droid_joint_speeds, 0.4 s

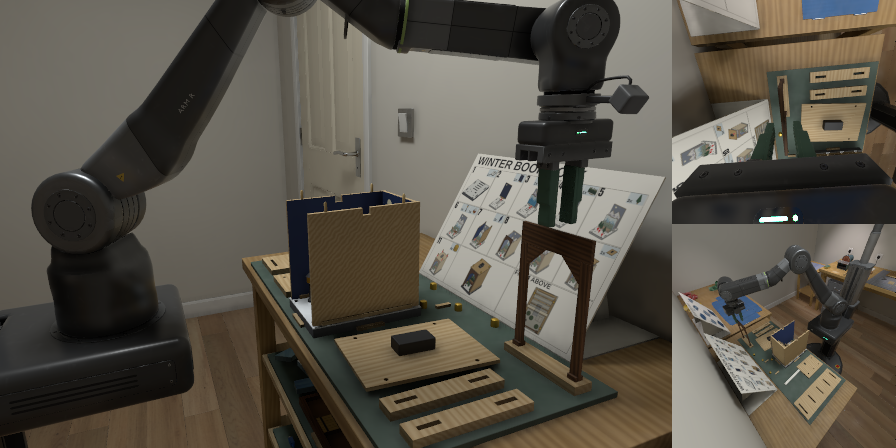R joints 25 51 46 0 83 66, 629 -333 232, 0 0 -100, -100 1 0, 26. Torso joints 483. Base. Camera 143 -770 377, 36 90 -24, 92 -38 -3

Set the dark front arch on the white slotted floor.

[0.00, 0.07, 0.13, 0.00, -0.20, 0.00, 0.76, 0.000, 0.000, 0.000, 0.000]
